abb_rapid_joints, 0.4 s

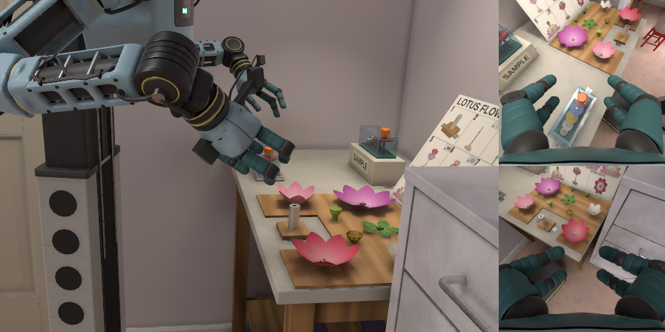R joints -51 19 47 137 86 -73 32, 297 -331 1002, 56 49 -67, 66 -75 0, 41, tips 19 -28 113, 19 28 113, -19 28 113, -19 -29 113. L joints -48 16 45 129 88 -78 17, 279 330 965, 51 -58 -64, -75 -66 0, 70, tips 19 43 129, 19 -43 129, -19 -43 129, -19 43 129. Torso joints 802. Base. Camera 304 -1040 1218, -5 96 -29, 100 6 4
T_ROB_R: MoveAbsJ [-51.1,18.9,47.4,136.8,86.0,-72.6,31.6], vmax, fine, tool0;
T_ROB_R: g_MoveTo 40.6;
T_ROB_R: Set_thumb [18.6,-28.5,112.7];
T_ROB_R: Set_index [18.6,28.4,112.6];
T_ROB_R: Set_middle [-18.6,28.3,112.5];
T_ROB_R: Set_ring [-18.6,-29.0,113.1];
T_ROB_L: MoveAbsJ [-48.1,15.5,44.6,128.5,88.3,-78.1,16.6], vmax, fine, tool0;
T_ROB_L: g_MoveTo 70.3;
T_ROB_L: Set_thumb [18.5,43.4,129.4];
T_ROB_L: Set_index [18.6,-43.1,129.3];
T_ROB_L: Set_middle [-18.6,-43.2,129.4];
T_ROB_L: Set_ring [-18.6,43.0,129.3];
Set_torso [801.5];
Set_base [0.0,0.0,0.0];

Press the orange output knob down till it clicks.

Stop;
